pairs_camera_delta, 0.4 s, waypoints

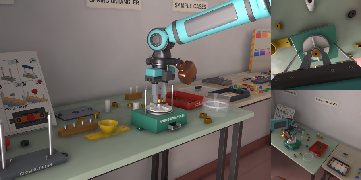R 90 34 1171, -2 98 22, 76 -13 64, 31. Camera 396, 2 -97 -23

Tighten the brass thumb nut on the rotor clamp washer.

position x=+1 y=-1 z=+0 rotation rx=-0.6 ry=+35.2 rz=+7.5 grip=-13
